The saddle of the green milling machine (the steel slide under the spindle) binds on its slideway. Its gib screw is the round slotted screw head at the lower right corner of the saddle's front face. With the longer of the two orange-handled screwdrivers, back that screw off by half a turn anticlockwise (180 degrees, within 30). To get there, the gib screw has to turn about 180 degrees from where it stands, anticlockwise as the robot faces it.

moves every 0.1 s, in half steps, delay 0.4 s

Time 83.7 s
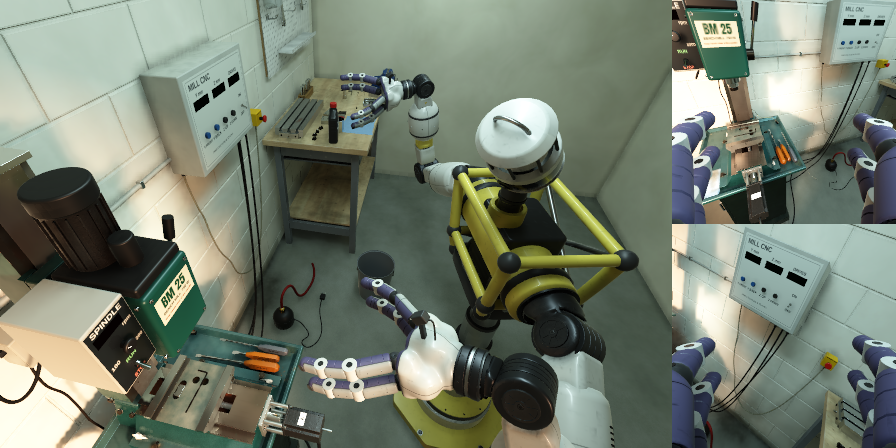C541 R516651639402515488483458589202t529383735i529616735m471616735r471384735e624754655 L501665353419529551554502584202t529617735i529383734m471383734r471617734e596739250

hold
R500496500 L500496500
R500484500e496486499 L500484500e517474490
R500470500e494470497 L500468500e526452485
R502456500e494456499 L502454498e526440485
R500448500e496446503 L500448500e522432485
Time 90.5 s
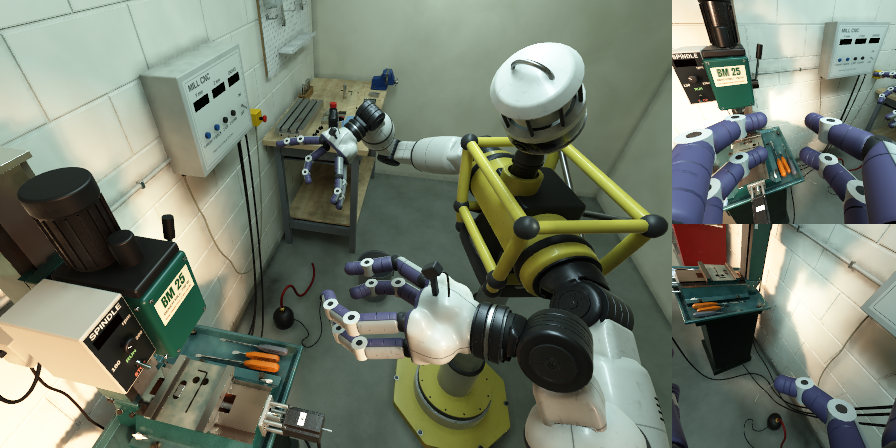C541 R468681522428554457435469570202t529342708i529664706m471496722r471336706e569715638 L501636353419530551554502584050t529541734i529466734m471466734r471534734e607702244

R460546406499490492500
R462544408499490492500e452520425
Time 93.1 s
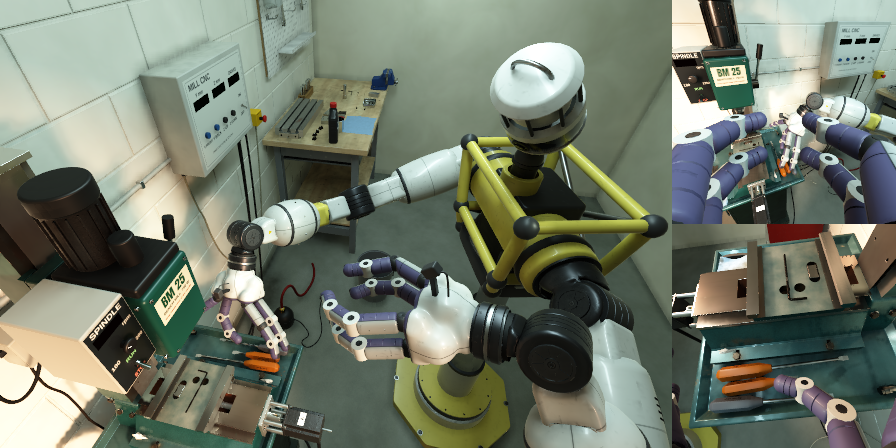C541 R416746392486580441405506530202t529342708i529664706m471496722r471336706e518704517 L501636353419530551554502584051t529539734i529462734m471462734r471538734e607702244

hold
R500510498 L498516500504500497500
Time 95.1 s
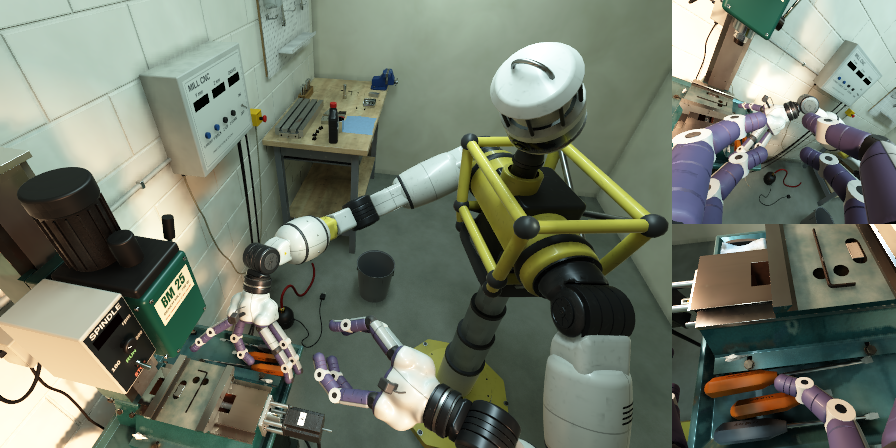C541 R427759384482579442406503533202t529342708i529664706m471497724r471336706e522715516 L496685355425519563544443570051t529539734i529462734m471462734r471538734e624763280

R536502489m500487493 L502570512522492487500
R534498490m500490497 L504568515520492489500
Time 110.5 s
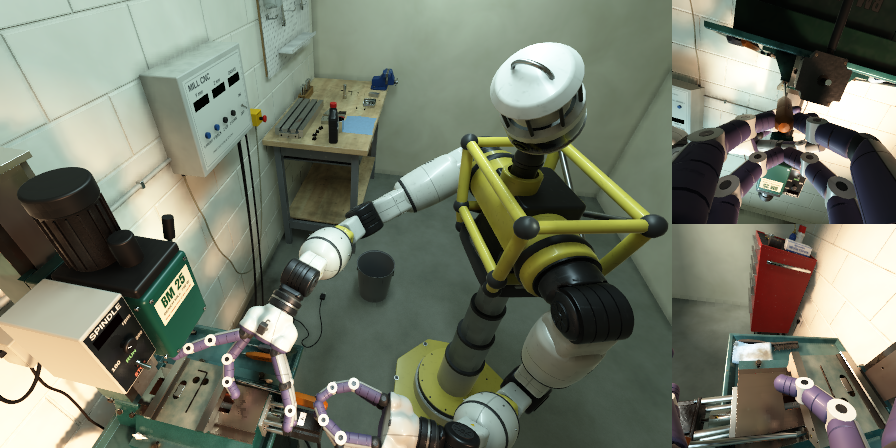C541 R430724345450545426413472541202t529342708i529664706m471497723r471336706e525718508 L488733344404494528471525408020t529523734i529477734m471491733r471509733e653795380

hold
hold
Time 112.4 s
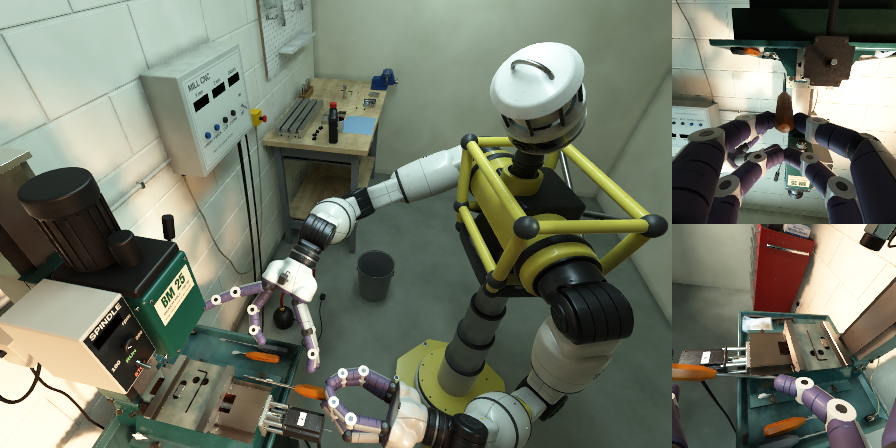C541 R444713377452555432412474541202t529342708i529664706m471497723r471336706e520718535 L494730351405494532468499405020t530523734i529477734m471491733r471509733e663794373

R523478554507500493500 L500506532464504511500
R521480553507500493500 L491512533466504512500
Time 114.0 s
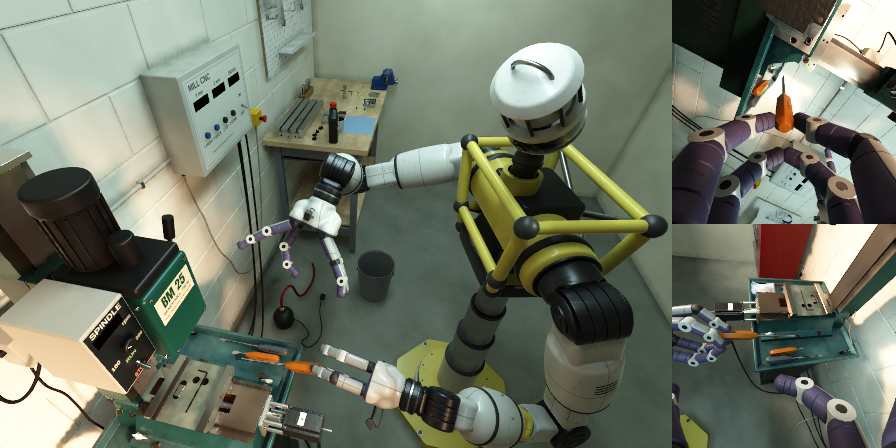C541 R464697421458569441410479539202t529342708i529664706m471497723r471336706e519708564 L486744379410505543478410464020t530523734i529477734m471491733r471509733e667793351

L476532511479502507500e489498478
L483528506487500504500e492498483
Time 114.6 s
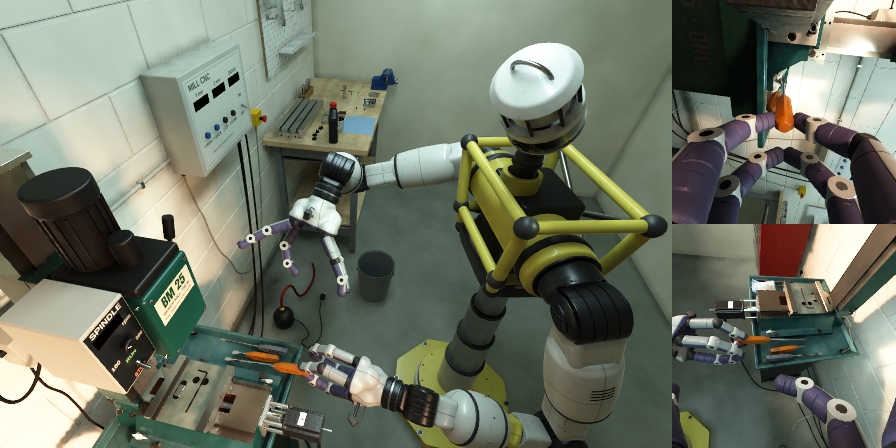C541 R464697422459570442410479539202t529342708i529664706m471497723r471336706e518707564 L476756384410510543487401497020t530523734i529477734m471491733r471509733e661793342

hold
L500500500498500500500
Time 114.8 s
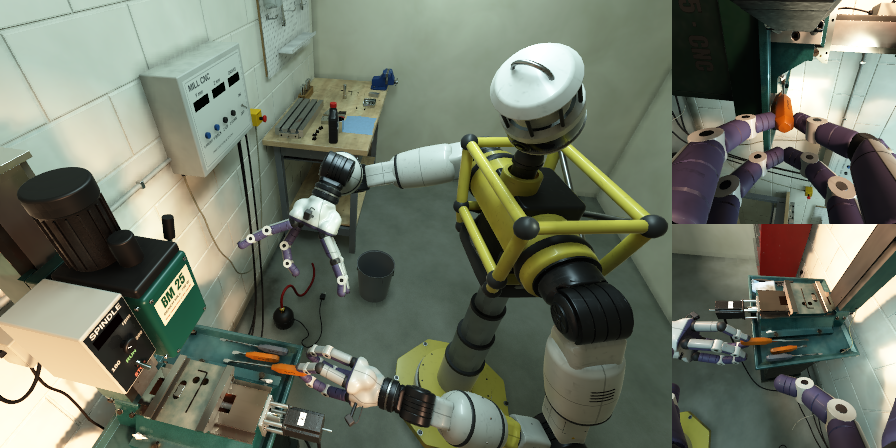C541 R464697421459570442410479539202t529342708i529664706m471497723r471336706e518707564 L475759384410511542488401500020t530523734i529477734m471491733r471509733e660793341

hold
hold
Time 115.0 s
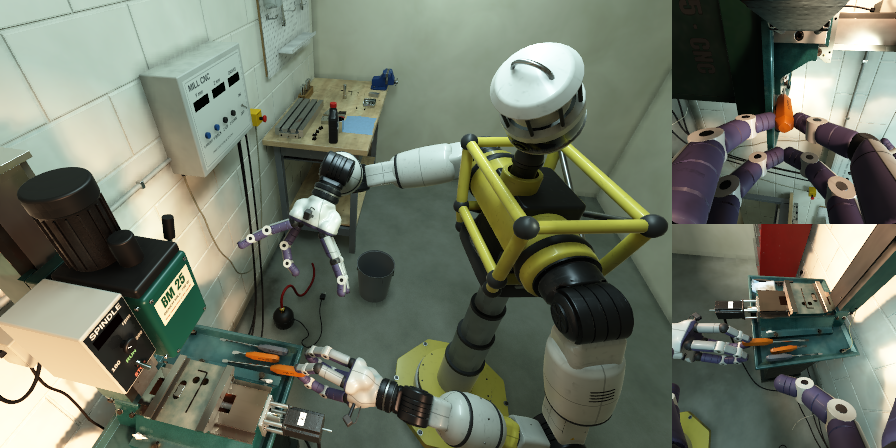C541 R464697422459570442410479539202t529342708i529664706m471497723r471336706e518707564 L474761385410511542488401502020t530523734i529477734m471491733r471509733e660792340

Lt500477491i500535484m500532483r500468483
Lt500492497i500513496m500511495r500488495
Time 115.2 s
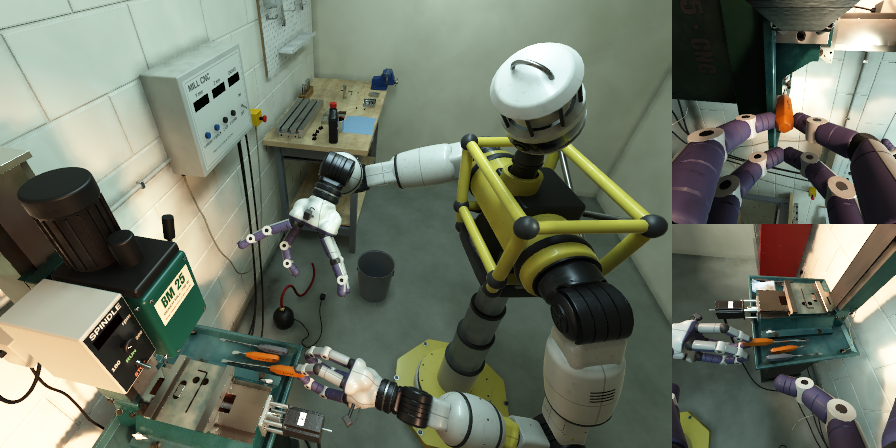C541 R464697422459570442410479539202t529342708i529664706m471497723r471336706e518707564 L474761385410511542488401502020t530523734i529477734m471491733r471509733e660793340

Lt500501500i500499500m500499500r500501500
Lt500503500i500497500m500497500r500503500
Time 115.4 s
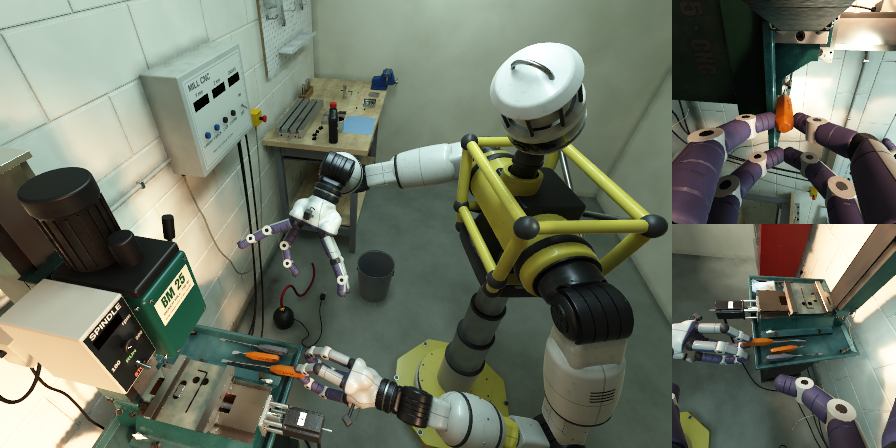C541 R464697422459570442410479539202t529342708i529664706m471497723r471336706e518707564 L474761384410512542488401502020t530523734i529477734m471491733r471509733e659793340

Lt500505500i500496500m500496500r500505500
Lt500514500i500487500m500480500r500521500
Lt500511500i500486499m500480500
Lt500504500i500493500m500483501r500517501
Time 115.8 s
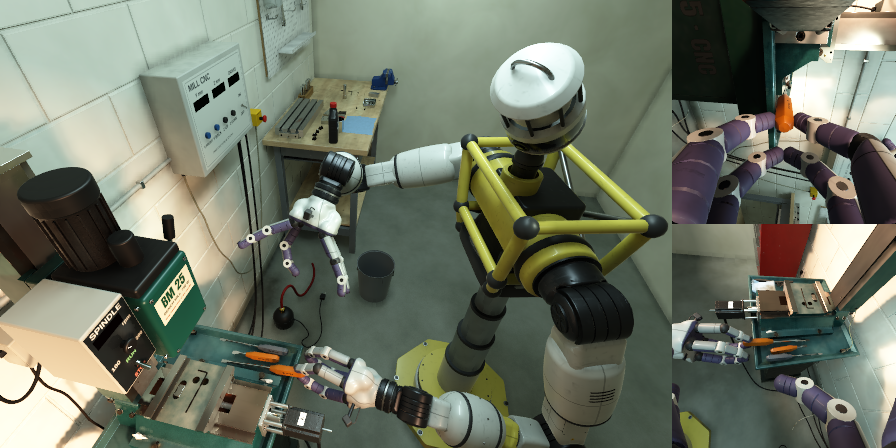C541 R464697422459570442410479539202t529342708i529664706m471497723r471336706e518707564 L474761385410512542488401502024t530525734i529475735m471489734r471511734e659793340

Lt500497500i500501500
hold
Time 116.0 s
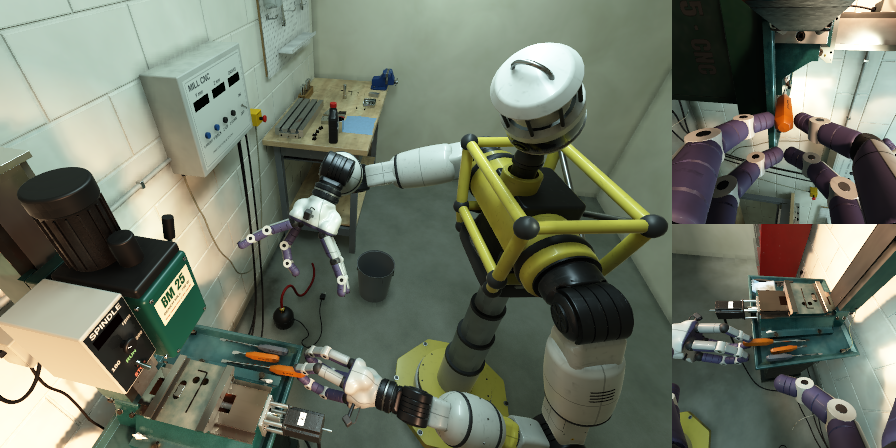C541 R464697422459570442410479539202t529342708i529664706m471497723r471336706e518707564 L474761385410512542488401502030t530528734i529473735m471486734r471513734e659793340

L502500500
L512500498
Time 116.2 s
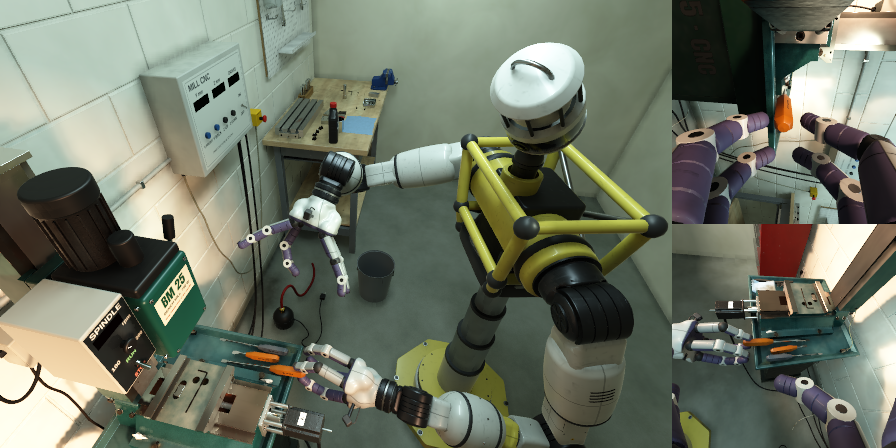C541 R464697422459570442410479539202t529342708i529664706m471497723r471336706e518707564 L474761385410512542488401502046t530536734i529465734m471474734r471526734e659793340

L523502495
L533502492
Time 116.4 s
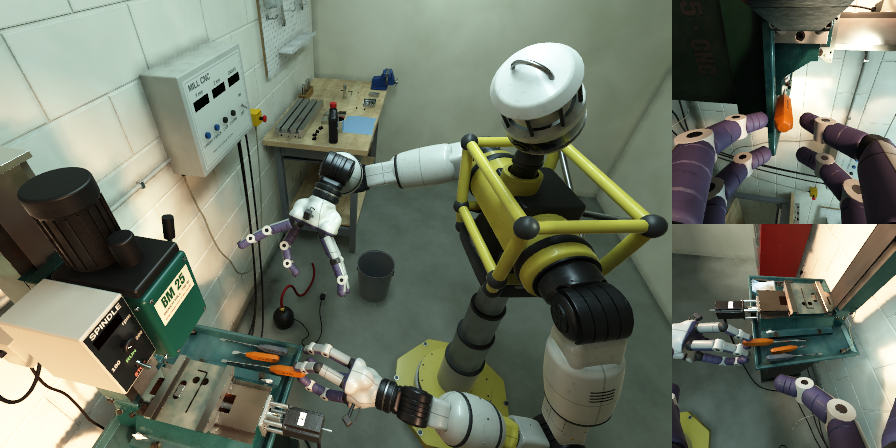C541 R464697422459570442410479539202t529342708i529664706m471497723r471336706e518707564 L474761385410512542488401502045t530534734i529464734m471467735r471533735e659793340

L538502491
L538506491501500496500
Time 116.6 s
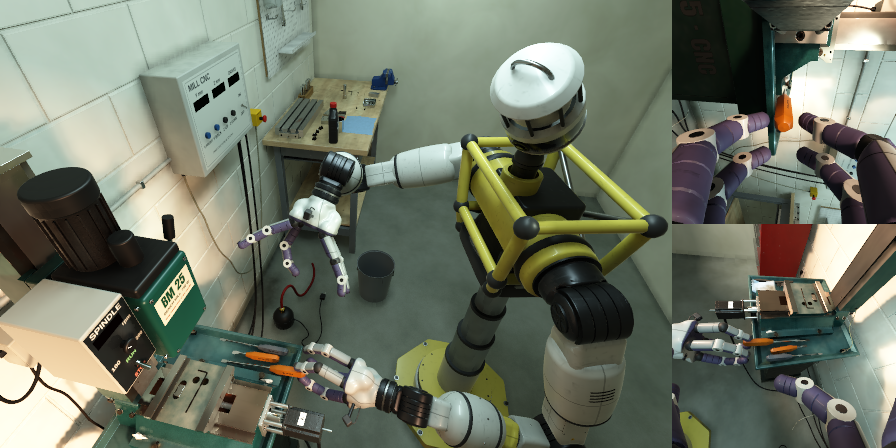C541 R464697422459570442410479539202t529342708i529664706m471497723r471336706e518707564 L474761385410512542488401502042t530533734i529466734m471467735r471533735e659793340

L533512492499500494500
L521520495497500490500
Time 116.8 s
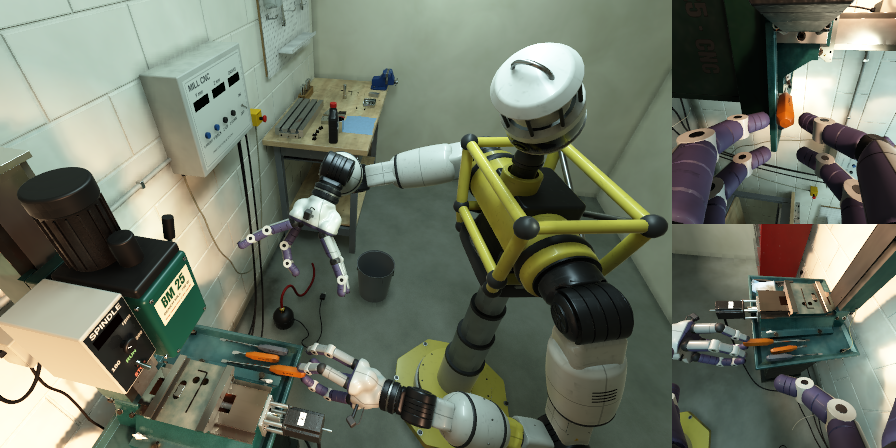C541 R464697422459570442410479539202t529342708i529664706m471497723r471336706e518707564 L477762384410512542488401503042t530533734i529466734m471467735r471533735e662792340

L510526497496500485500
L500524502496500485500
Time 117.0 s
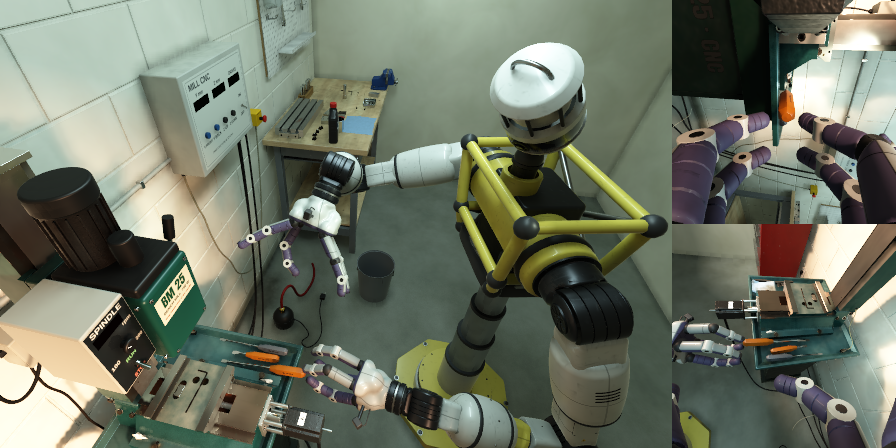C541 R464697422459570442410479539202t529342708i529664706m471497723r471336706e518707564 L481762383410512542488401503042t530533734i529466734m471467735r471533735e667791339

L490516503498500488500
L479510505
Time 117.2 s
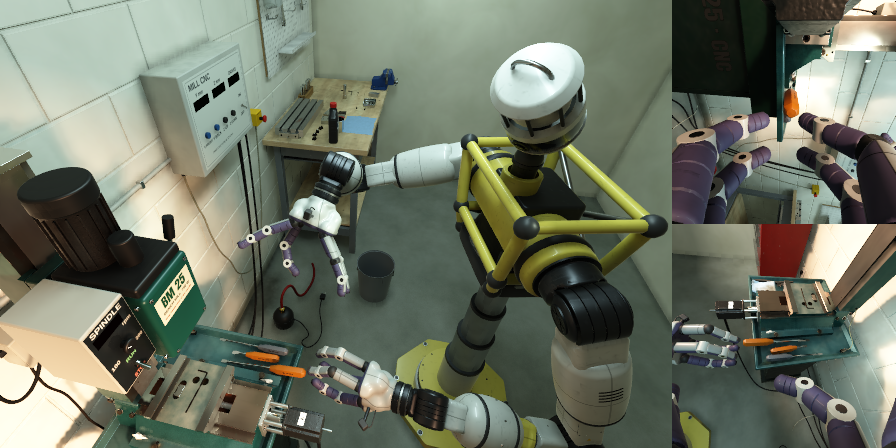C541 R464697422459570442410479539202t529342708i529664706m471497723r471336706e518707564 L484763382410514542486401503042t530533734i529466734m471467735r471533735e671790339

L471504506
L464504511t500501500
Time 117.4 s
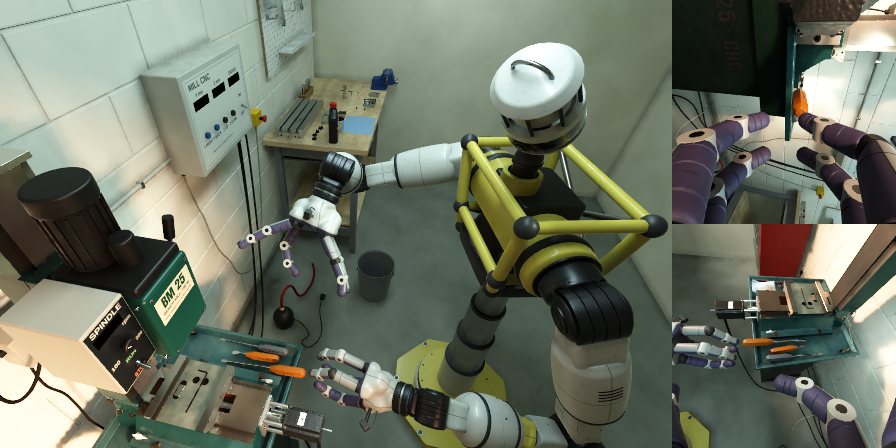C541 R464697422459570442410479539202t529342708i529664706m471497723r471336706e518707564 L486767382411521541479402504042t530533734i529466734m471467735r471533735e671790340

L460502513
L458502512
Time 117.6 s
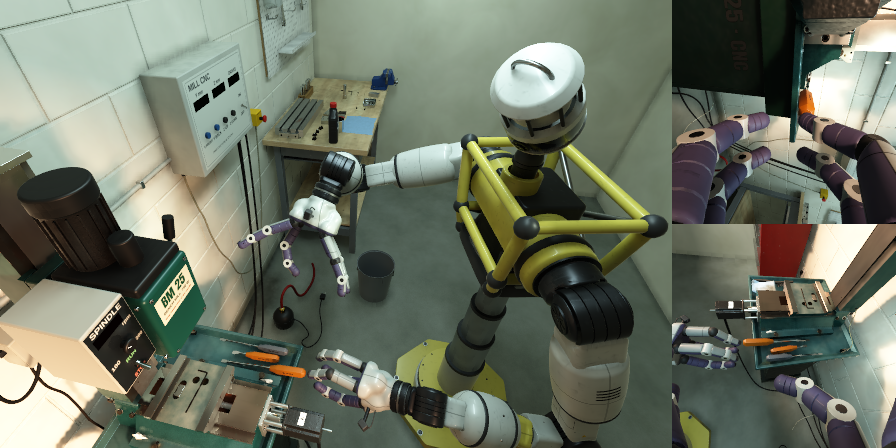C541 R464697422459570442410479539202t529342708i529664706m471497723r471336706e518707564 L484768382412524541476403505042t530533734i529466734m471467735r471533735e668791342

L458500512498500498500
L460500511t500500501
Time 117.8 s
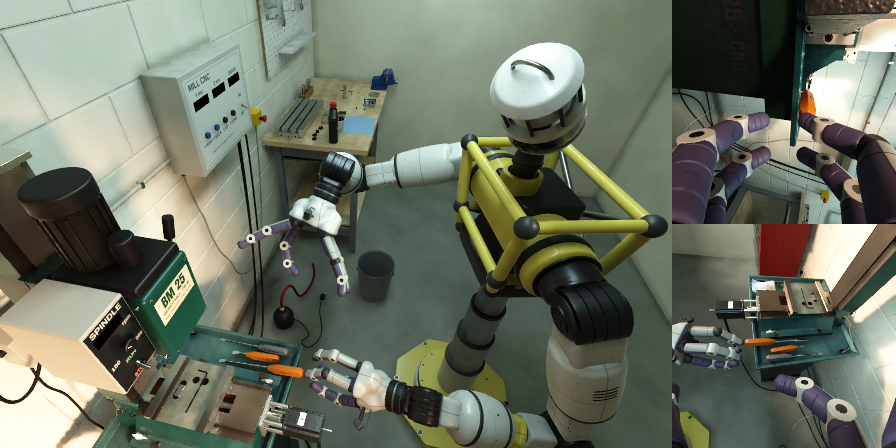C541 R464697422459570442410479539202t529342708i529664706m471497723r471336706e518707564 L481769383412524541476403505042t530533734i529466734m471467735r471533735e665792343

L462502509
L469502508
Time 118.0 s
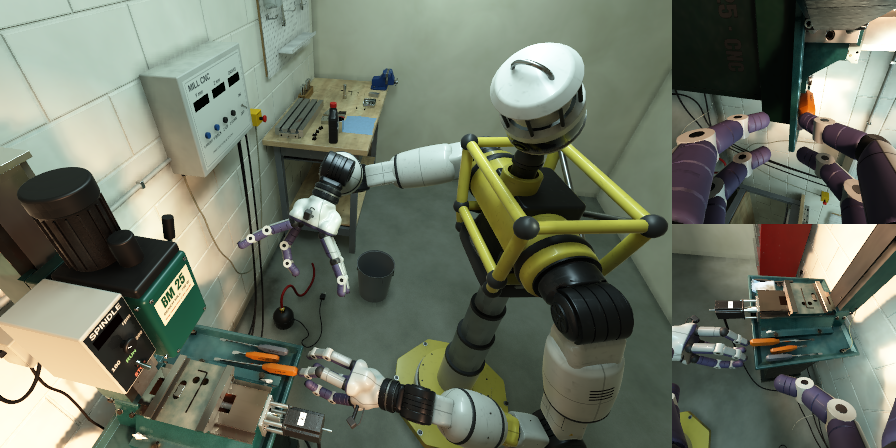C541 R464697422459570442410479539202t529342708i529664706m471497723r471336706e518707564 L476769385412524542475403505042t530534734i529466734m471467735r471533735e660793344

L471500508
L475500507
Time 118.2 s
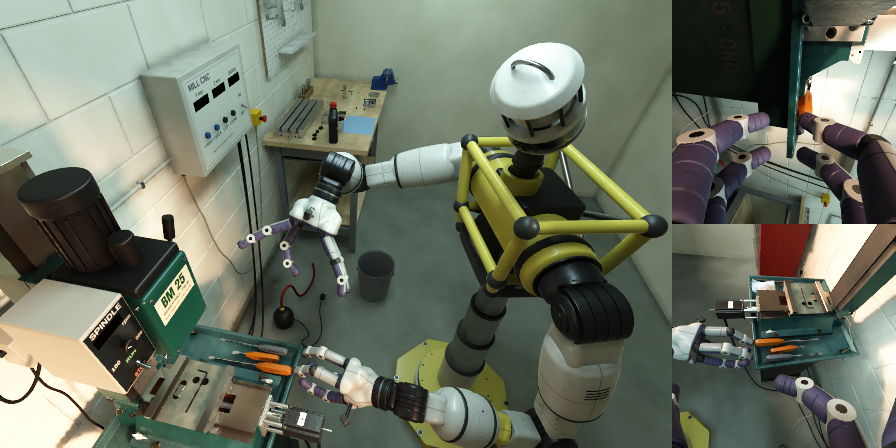C541 R464697422459570442410479539202t529342708i529664706m471497723r471336706e518707564 L473769386412525542475403505042t530534734i529466734m471467735r471533735e655794345

L479500505t500500499
hold
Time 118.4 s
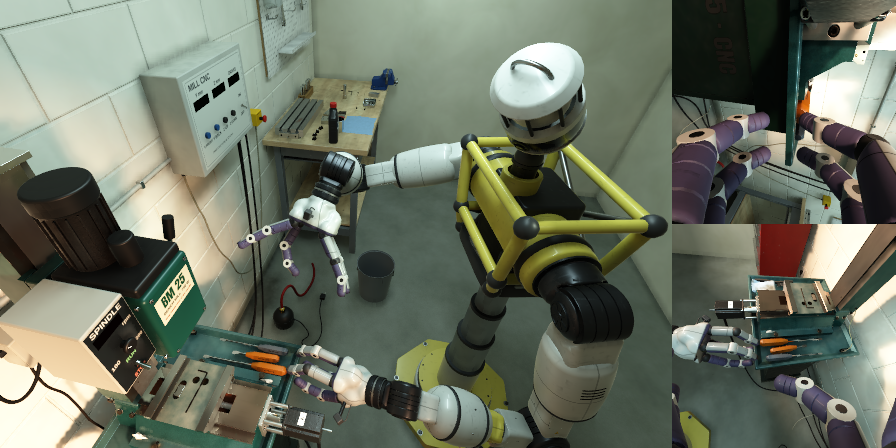C541 R464697422459570442410479539202t529342708i529664706m471497723r471336706e518707564 L468769387413525542475403506043t530534735i529466734m471467735r471533735e650795346

hold
L500500498
